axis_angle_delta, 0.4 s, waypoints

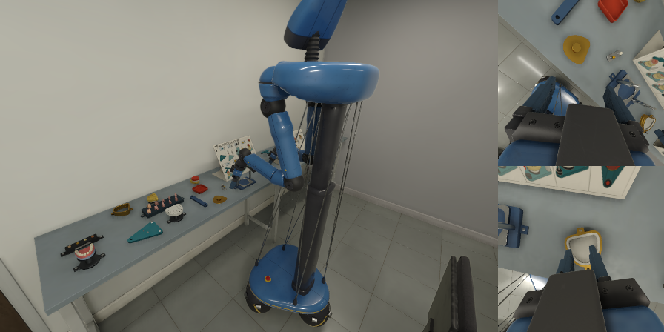R 444 -282 934, 39 16 -91, 34 -94 -1, 32. L 343 223 1015, 42 1 -91, 54 -81 24, 94. Base. Camera -467 978 1622, 61 -68 -41, -74 -67 1

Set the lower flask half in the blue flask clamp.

right position: 0.4 -0.2 -0.4; rotation: -0.41 0.00 0.91 1.9
left position: 0.0 0.0 0.0
base: 0.0 0.0 0.0
